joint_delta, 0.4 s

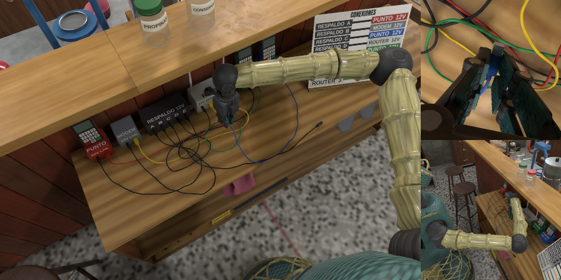R joints 96 45 83 105 -85 -87 54, 735 -171 76, -1 0 -100, 9 -100 0, 14. Torso joints 522. Base. Camera 293 189 958, 40 -26 -88, -59 -81 -3

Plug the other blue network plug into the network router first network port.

R491496484416491518531487 B500500500
